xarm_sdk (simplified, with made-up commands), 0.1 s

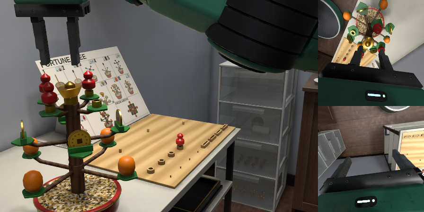R 410 -406 343, 0 0 -100, 0 100 0, 110. L 601 514 341, 6 -13 -99, 93 36 0, 42. Base. Camera 184 998 431, 41 -87 -28, -91 -42 -1
right.set_servo_cartesian([410.4, -406.1, 343.1, -180.0, -0.1, -179.9])
right.set_gripper_position(850)
left.set_servo_cartesian([600.9, 513.8, 341.0, 179.8, 8.3, 111.0])
left.set_gripper_position(327)
base.move(0.0, 0.0, 0.0)

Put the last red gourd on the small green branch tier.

right.set_servo_cartesian([410.2, -406.6, 342.6, -180.0, -0.1, -179.9])
left.set_servo_cartesian([601.6, 460.3, 348.2, 179.8, 6.4, 103.6])
